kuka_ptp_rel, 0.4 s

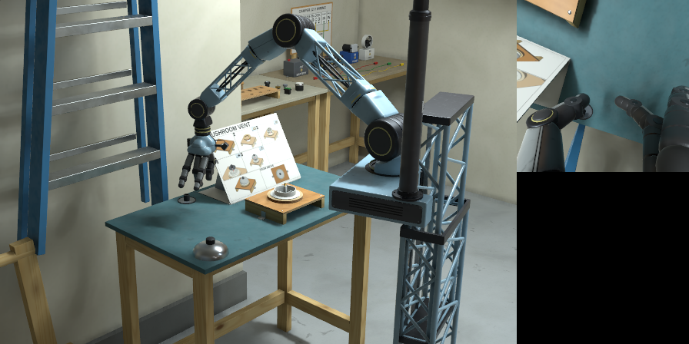R joints 17 51 18 87 -19 46 -86, 809 -70 997, -1 0 -100, -7 100 0, 43, tips 0 -35 176, 30 119 162, 0 32 178, -30 124 158. Torso joints 648. Camera -635 2193 1989, 44 -83 -34, -88 -47 0

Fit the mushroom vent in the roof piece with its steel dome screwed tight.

PTP_REL {A1 -1.29, A2 10.86, A3 0.30, A4 -18.05, A5 -0.26, A6 7.33, A7 -3.78}
